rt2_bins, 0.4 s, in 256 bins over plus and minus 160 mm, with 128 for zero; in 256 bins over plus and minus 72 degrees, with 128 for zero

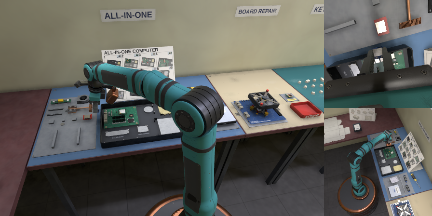R 528 472 81, -2 17 -99, 100 9 0, 21. Camera -293 213 786, 75 -8 -65, -7 -100 3

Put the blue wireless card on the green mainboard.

0 120 54 127 129 128 130 255
